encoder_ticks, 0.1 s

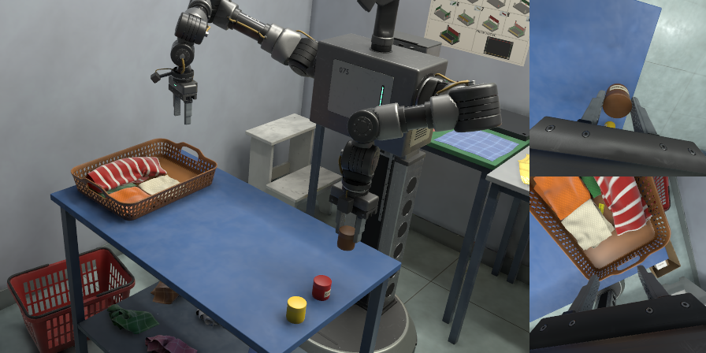R joints 134 60 -131 114 -81 18 -27, 438 -449 212, 0 0 -100, -26 -97 0, 68. L joints 114 34 -120 111 -68 13 -16, 500 260 148, 0 0 -100, 1 100 0, 44. Torso joints 704. Base. Camera 1591 919 947, -67 -58 -47, -68 73 7
3571,2727,562,3344,1129,2254,1743,68,3348,2433,679,3310,1276,2196,1865,44,704,0,0,2048

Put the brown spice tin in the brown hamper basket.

3571,2729,562,3343,1129,2254,1740,68,3348,2431,680,3311,1276,2196,1867,38,704,0,0,2037
